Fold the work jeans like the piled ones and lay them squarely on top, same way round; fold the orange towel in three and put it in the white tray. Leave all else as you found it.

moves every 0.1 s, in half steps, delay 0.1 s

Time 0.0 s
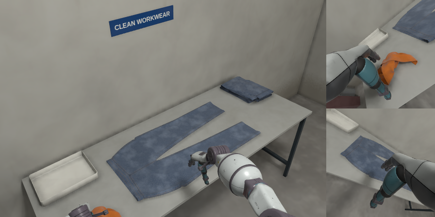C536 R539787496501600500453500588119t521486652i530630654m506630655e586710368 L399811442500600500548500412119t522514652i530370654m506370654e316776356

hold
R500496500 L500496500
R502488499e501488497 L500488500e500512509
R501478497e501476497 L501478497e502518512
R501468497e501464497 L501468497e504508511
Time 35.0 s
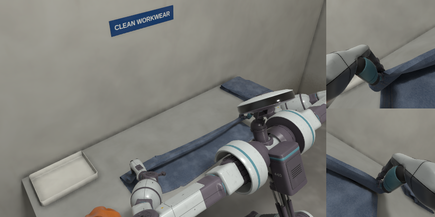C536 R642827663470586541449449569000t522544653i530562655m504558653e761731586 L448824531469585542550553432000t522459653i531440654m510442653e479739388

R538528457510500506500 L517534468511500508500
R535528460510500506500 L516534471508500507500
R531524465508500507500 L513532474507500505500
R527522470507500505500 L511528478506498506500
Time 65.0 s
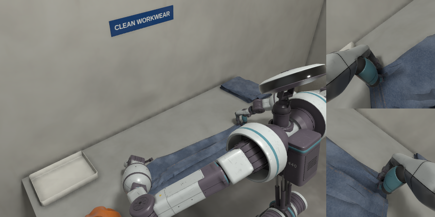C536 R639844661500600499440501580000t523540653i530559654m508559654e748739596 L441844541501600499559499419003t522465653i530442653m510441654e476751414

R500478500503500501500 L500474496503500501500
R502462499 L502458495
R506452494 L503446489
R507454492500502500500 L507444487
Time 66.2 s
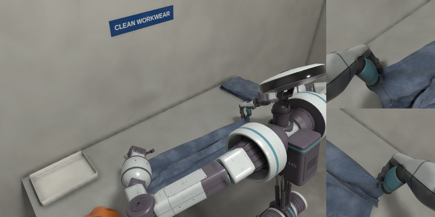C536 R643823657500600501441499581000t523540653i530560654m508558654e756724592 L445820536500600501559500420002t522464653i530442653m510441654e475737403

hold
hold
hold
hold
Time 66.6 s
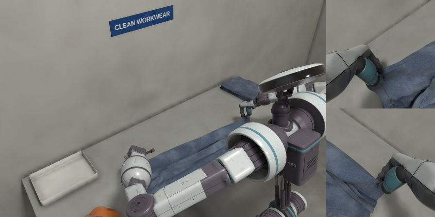C536 R643823657500600500441500581000t523540653i530560654m508558654e756724592 L445820536500600500559500420002t522464653i530442653m510441654e475737403

hold
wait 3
R503498496 L500492496
R506494494 L503484489
R510488490 L510470481
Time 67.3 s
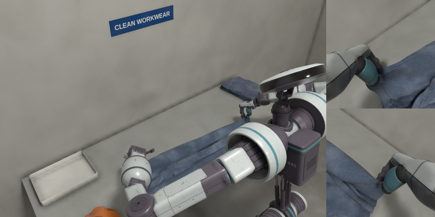C536 R643823656500600500441500581000t523540653i530560654m508558654e756723591 L445819535500600500559500420002t522464653i530442653m510441654e476736403

R512482484 L514460472499500503500
R516478480499498498500 L521452463
R520478478 L524450457
R522480477 L528452455
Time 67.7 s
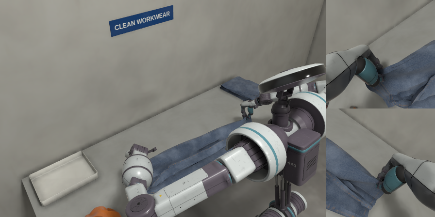C536 R645820654500600500441500581000t523540653i530560654m508558654e758719590 L448813531499600500560501420002t522464653i530442653m510441654e476731398

R522482474 L529456452
R522484474 L531462452
R522484474 L533466448
R521486472 L537470446
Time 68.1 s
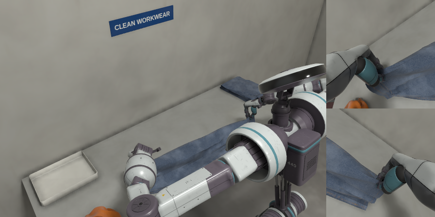C536 R650816648500600500440500580000t523540653i530560654m508558654e762710586 L455803520499600500560501420002t522464653i530442653m510441654e480716387

R521486472 L537472446
R522490474 L533476448
R520492478 L530482454
R516496482 L522490465
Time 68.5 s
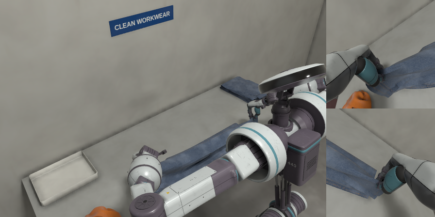C536 R653813643500600500440500580000t523540653i530560654m508558654e764705583 L462799511499600501560501420002t522464653i530442653m510441654e484705381

R510498490 L514494476
L505496488
R502498499
hold
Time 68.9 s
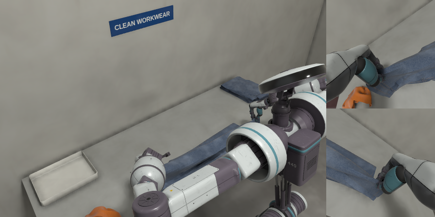C536 R656813641500600500440500580000t523540653i530560654m508558654e765702582 L466797506499600500560501420002t522464653i530442653m510441654e487699378

hold
hold
hold
hold
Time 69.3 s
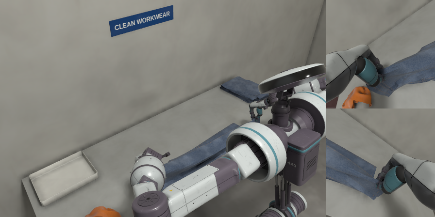C536 R655813640500600500440500580000t523540653i530560654m508558654e765702582 L466798506499600500560500420002t522464653i530442653m510441654e486699378

hold
R501500502
hold
hold
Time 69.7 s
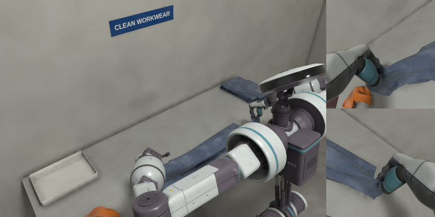C536 R655813640500600500440500580000t523540653i530560654m508558654e765702582 L466798506500600500560500420002t522464653i530442653m510441654e486699378

hold
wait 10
R501500502 L496498502
R500502504 L496500505
R498504508 L491504509
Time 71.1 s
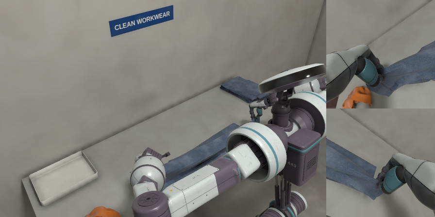C536 R655813641500600500440500580000t523540653i530560654m508558654e765702582 L465798506500600500560500420002t522464653i530442653m510441654e486700378

R494506510 L487510514
R490510515 L482514521
R488514516 L479518525
R485516519 L476524531
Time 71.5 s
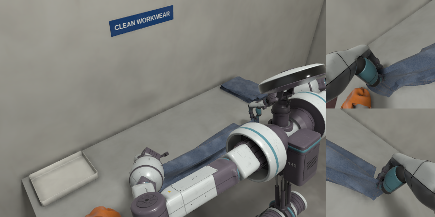C536 R654814642500600500440500580000t523540653i530560654m508558654e764705583 L463800509500600500560500420002t522464653i530442653m510441654e484704380

R485518522 L473528535
R483520523 L473530535
R485522522 L473532535
R485522522 L473532538
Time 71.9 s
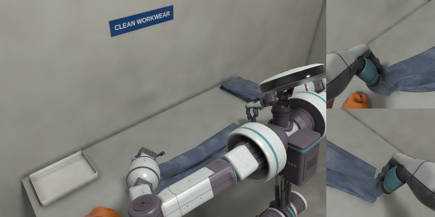C536 R651818647501600500440501580000t523540653i530560654m508558654e762711586 L458806516500600500559500420002t522464653i530442653m510441654e481714386

R486522521 L473534538
R485522519 L474534537e487544534
R486524521 L473534535
R486526521 L473534535
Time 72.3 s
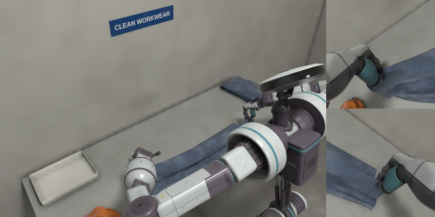C536 R647824651501600500440501580000t523540653i530560654m508558654e758720590 L452814524500600500559500420002t522464653i530442653m510441654e477727394

R486528521 L473538535
R484528518 L475538534
R486526517 L476538531
R488526516 L479540528
